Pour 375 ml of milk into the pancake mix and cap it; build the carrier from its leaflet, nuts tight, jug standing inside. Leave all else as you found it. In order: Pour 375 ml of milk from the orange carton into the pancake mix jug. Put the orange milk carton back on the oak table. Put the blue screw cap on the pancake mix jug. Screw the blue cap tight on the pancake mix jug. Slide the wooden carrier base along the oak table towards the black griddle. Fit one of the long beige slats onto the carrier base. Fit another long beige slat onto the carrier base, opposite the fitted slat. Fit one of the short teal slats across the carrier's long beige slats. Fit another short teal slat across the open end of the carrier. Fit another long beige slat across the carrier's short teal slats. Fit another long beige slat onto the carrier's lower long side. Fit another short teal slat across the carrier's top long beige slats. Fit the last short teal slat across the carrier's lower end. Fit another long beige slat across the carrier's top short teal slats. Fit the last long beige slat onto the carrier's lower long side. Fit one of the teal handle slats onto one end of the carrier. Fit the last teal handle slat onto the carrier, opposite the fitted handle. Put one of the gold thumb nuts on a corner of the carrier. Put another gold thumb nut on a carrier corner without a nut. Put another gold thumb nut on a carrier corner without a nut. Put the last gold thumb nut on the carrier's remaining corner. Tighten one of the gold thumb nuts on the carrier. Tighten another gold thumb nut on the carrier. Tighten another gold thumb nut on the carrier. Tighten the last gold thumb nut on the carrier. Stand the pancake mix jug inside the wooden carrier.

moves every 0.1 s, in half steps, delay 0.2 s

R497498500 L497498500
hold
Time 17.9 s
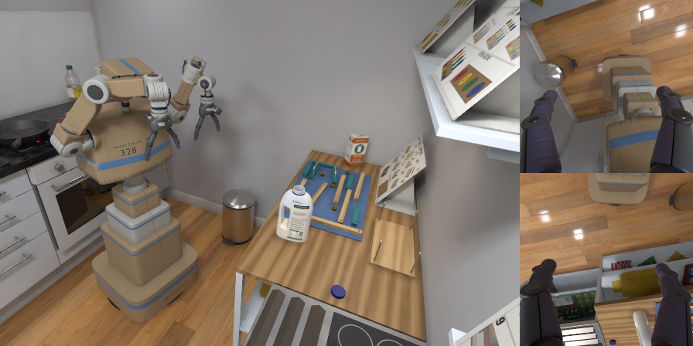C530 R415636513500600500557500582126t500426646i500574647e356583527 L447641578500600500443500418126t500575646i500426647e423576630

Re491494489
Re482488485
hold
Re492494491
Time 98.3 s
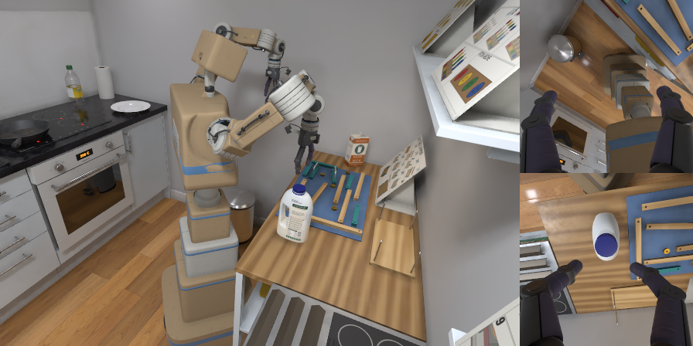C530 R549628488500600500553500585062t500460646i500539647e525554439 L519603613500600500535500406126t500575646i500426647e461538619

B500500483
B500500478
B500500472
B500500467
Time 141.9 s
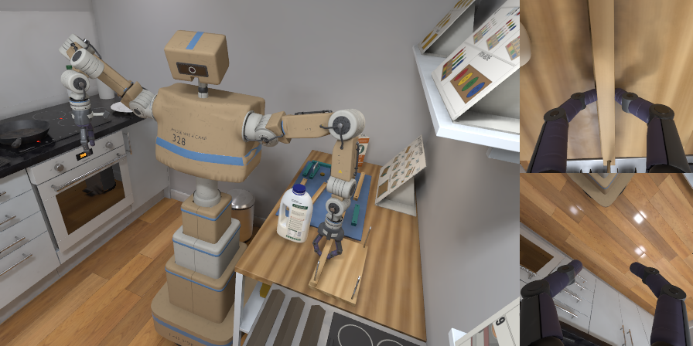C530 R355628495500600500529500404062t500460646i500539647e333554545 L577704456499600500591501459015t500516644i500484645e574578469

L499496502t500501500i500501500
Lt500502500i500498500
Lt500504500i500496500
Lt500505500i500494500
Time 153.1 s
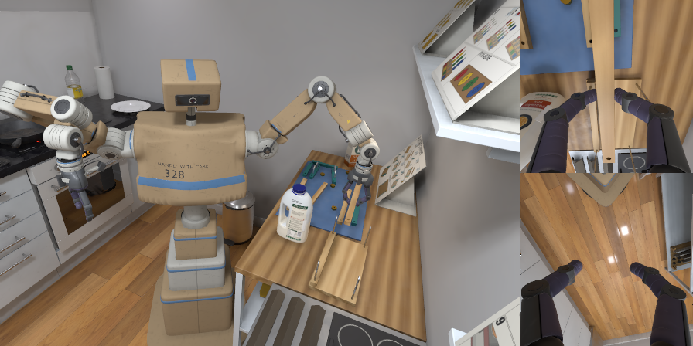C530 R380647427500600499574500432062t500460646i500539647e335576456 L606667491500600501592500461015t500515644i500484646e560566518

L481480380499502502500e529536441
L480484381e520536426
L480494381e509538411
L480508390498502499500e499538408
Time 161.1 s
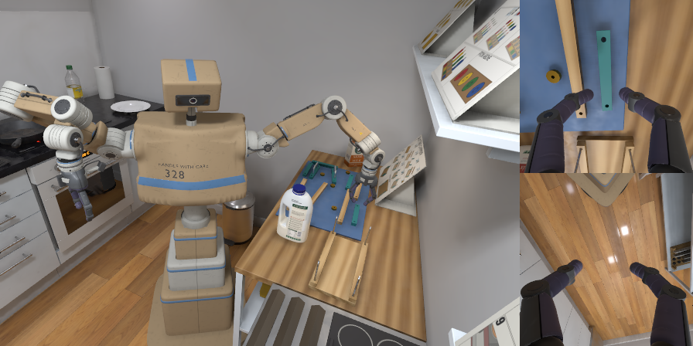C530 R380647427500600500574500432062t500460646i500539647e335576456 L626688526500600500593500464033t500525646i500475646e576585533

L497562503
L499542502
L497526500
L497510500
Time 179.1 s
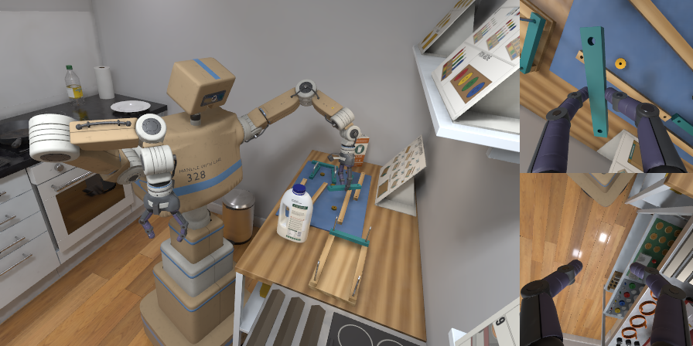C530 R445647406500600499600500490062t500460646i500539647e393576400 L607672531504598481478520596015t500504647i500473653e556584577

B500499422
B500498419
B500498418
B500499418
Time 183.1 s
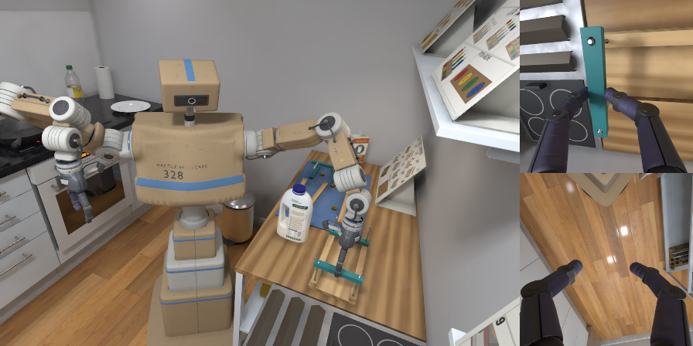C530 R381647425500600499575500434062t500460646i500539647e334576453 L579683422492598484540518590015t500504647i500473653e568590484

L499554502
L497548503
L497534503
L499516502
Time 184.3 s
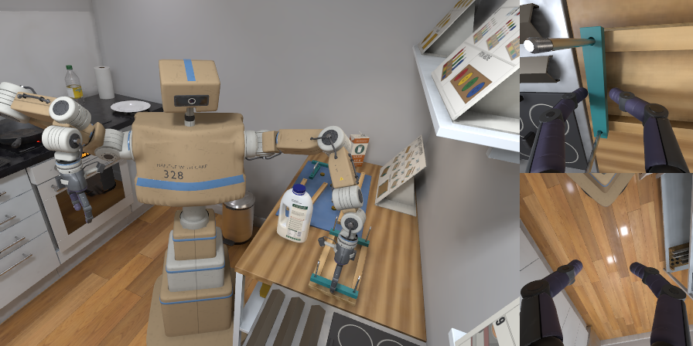C530 R381647425500600500575500434062t500460646i500539647e334576453 L579699422492598484540518590036t500515645i500463651e570599481

Lt500498502i500507500
Li500508500
Li500505499
Li500503499
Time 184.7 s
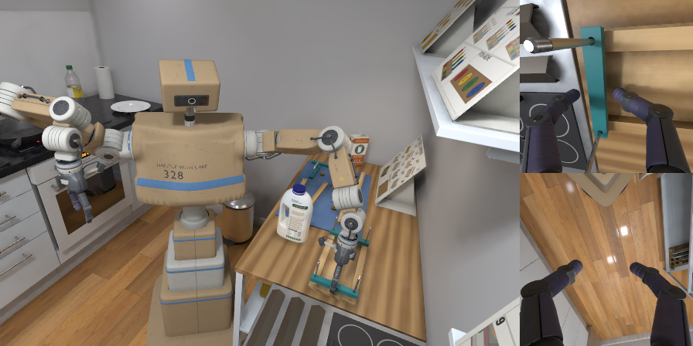C530 R381647425500600499575500434062t500460646i500539647e334576453 L579699422492598484540518590041t500516646i500458648e570599481

hold
hold
L499470504501502498500t500510500i500506500
L501442508501506498500i500512500
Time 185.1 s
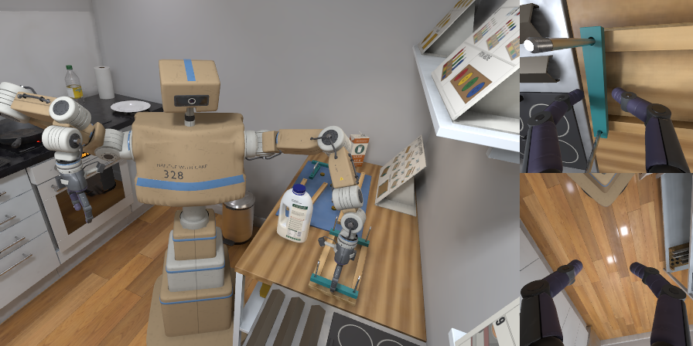C530 R381647425500600499575500434062t500460646i500539647e334576453 L579699422492598484540518590036t500515646i500462647e570599481

L509424536501518496500i500512500
L519424571501528493500t500499499i500502499
L528438597501534493500t500491497i500507497
L533452611502536494500t500501500i500503500
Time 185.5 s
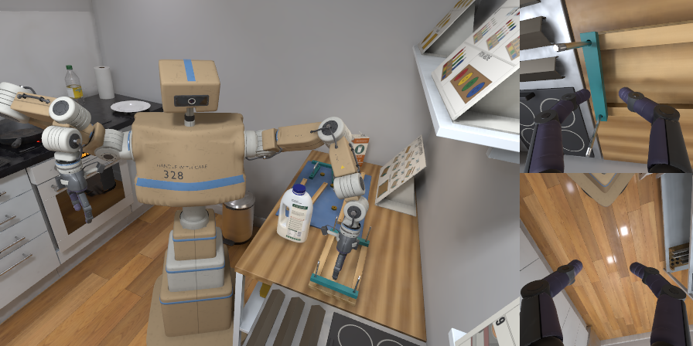C530 R381647425500600500575500434062t500460646i500539647e334576453 L581688426493599485548517586036t500525646i500472647e570593485

L536462616504536495500
L536466616505536494500
L536466619504536493500e495472584
L535468618504536493500
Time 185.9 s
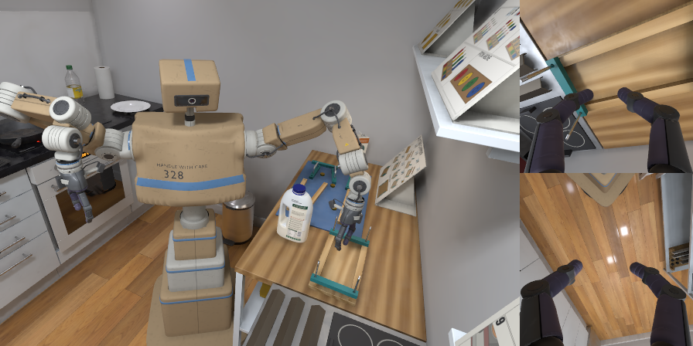C530 R381647425500600500575500434062t500460646i500539647e334576453 L588678448494599486569514571032t500524646i500475646e574585504

L535468620505538494500
L535470623505538494500
L536472622505536494500
L533474619505536494500
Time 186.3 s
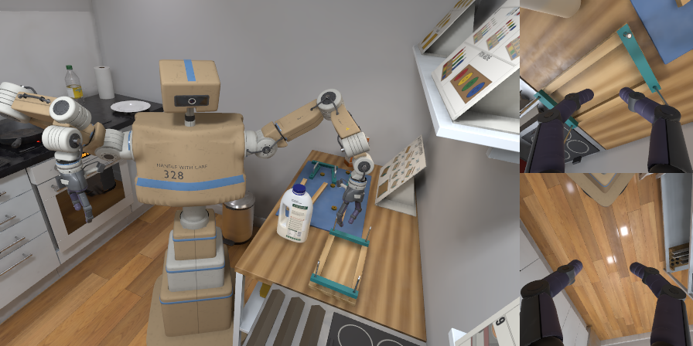C530 R381647425500600500575500434062t500460646i500539647e335576453 L595672472495599489585510551033t500525646i500476647e572580523

L536476619505536494500
L535476620504536495500
L535478620504536495500
L535478620505536494500e473478517
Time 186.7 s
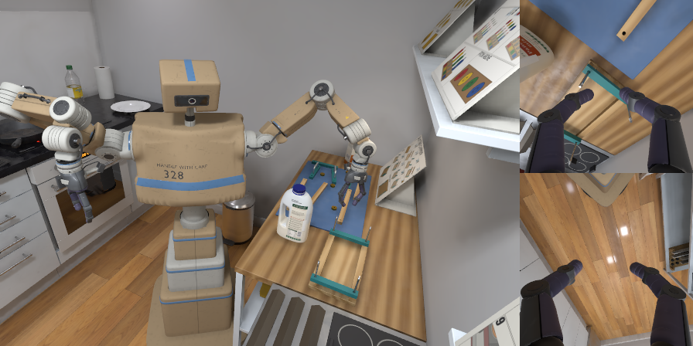C530 R381647425500600500575500434062t500460646i500539647e335576453 L603668496497600492596505528033t500525646i500476647e566575536

L536480619507536495500
L535486618505536497500
L535504618504538495500
L532526608504538495500
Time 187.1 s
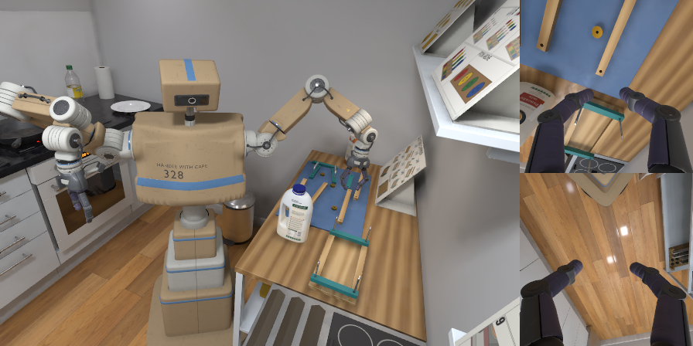C530 R381647425500600500575500434062t500460646i500539647e335576453 L610664521498600495600503503033t500525646i500476647e560571541

L525562586505538497500
L515592557505534497500
L507596529504530495500
L502578510504524495500
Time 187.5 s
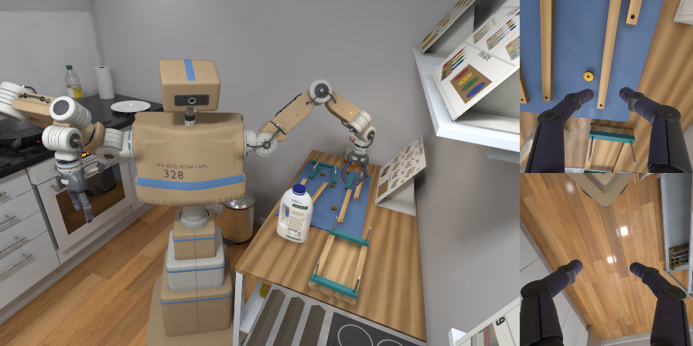C530 R381647425500600499575500434062t500460646i500539647e335576453 L617673541498600498597501476033t500525646i500476647e563575544

L497546500503514497500
hold
hold
hold
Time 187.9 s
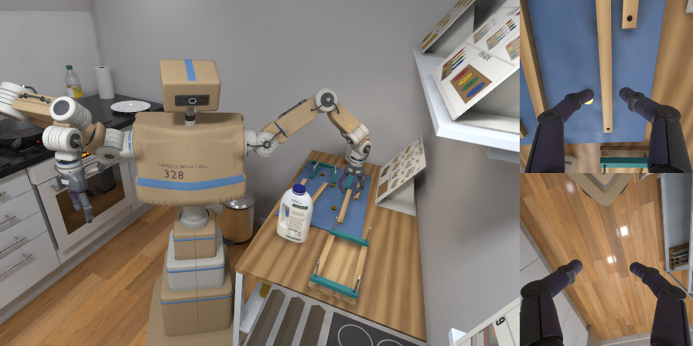C530 R381647425500600500575500434062t500460646i500539647e335576453 L617687543499600500593500463033t500525646i500476647e569583545

hold
hold
L497530500
L496562502500502500500
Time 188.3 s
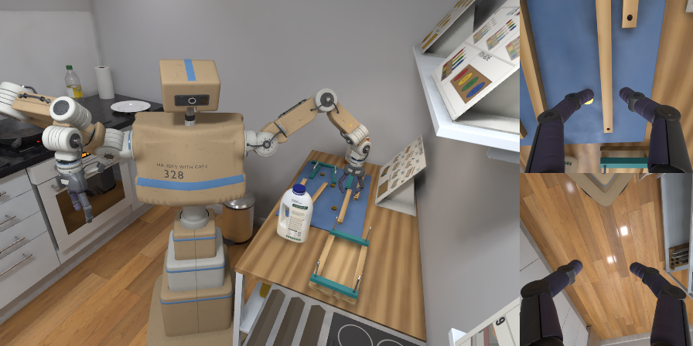C530 R381647425500600499575500434062t500460646i500539647e335576453 L617687543500600500593500463033t500525646i500476647e569583545

L497572500
L499564502
L497546500
L496526502
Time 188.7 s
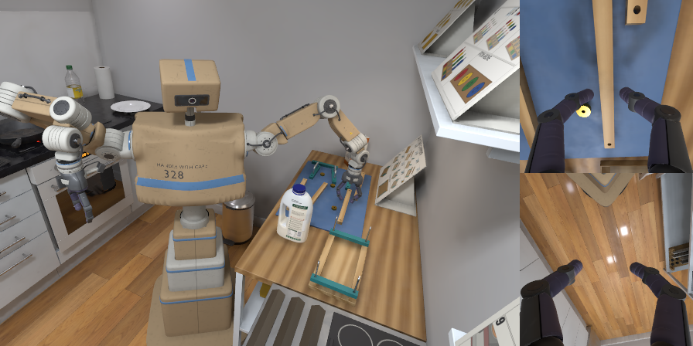C530 R381647425500600500575500434062t500460646i500539647e335576453 L617699543499600500592501462033t500525646i500476647e572589546

L496510502
hold
L499498502
hold
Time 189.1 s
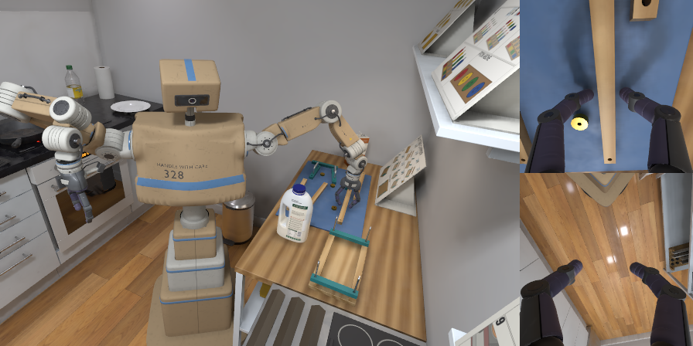C530 R381647425500600500575500434062t500460646i500539647e335576453 L617705543500600500593500462033t500525646i500476647e575594546

Lt500495500i500505500
hold
Lt500495500i500505500
Lt500495500i500505500
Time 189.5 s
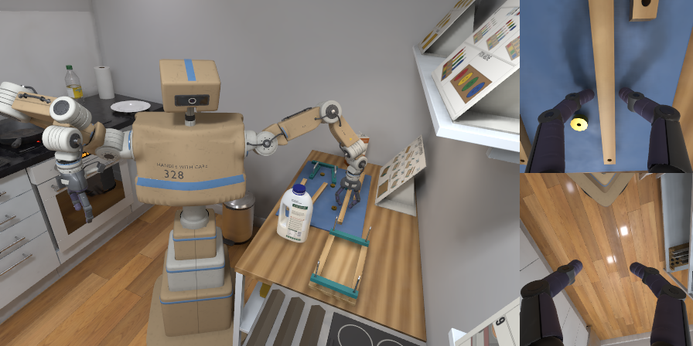C530 R381647425500600499575500434062t500460646i500539647e335576453 L617705543500600500593500462029t500523646i500477647e575594546

Lt500495500i500505500
Lt500495500i500505500
Lt500494498i500509497
Lt500481491i500528486
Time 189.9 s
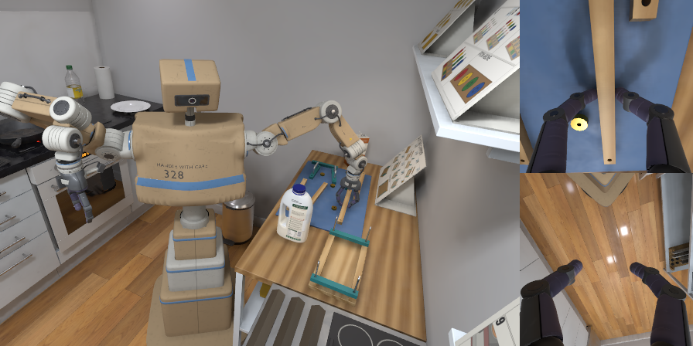C530 R381647425500600499575500434062t500460646i500539647e335576453 L617705543500600500593500462020t500518646i500482647e575594546

Lt500470483i500542472
Lt500468480i500546467
L497492500t500468481i500546468
L497468500
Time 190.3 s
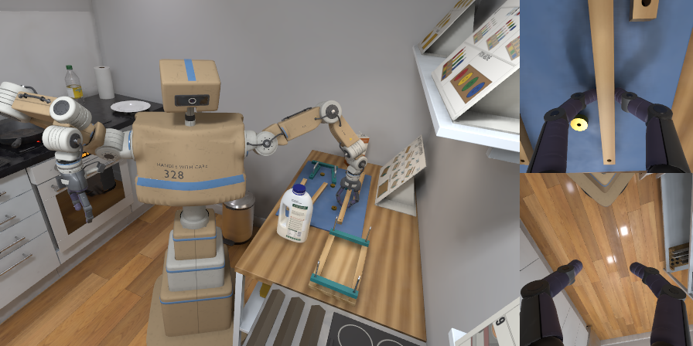C530 R381647425500600499575500434062t500460646i500539647e335576453 L617705543500600500593500462015t500515645i500484646e575594546

L497440495
L492422470
L486418439
L482430409
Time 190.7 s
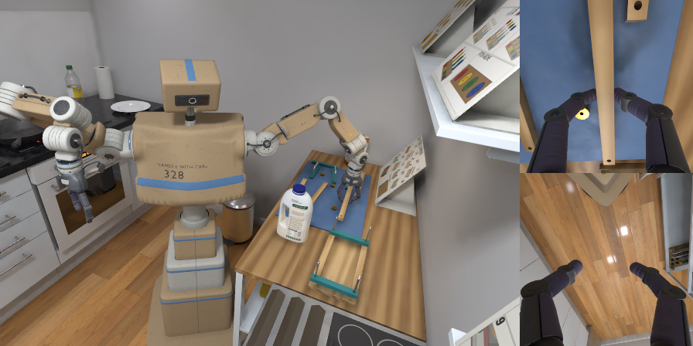C530 R381647425500600499575500434062t500460646i500539647e335576453 L617697542500600500593500462015t500515645i500484646e573590546

L479448391500502500500
L477460381
L475464380499502502500
L475468380
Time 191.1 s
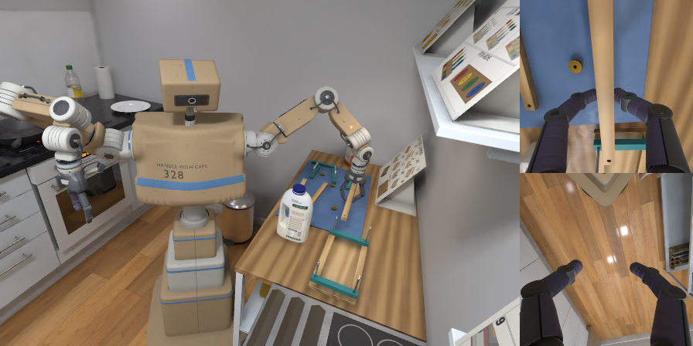C530 R381647425500600499575500434062t500460646i500539647e335576453 L614684522501600500592499461015t500515645i500484646e569581540

L477470381
L475472380
L475472377497502500500
L476474379
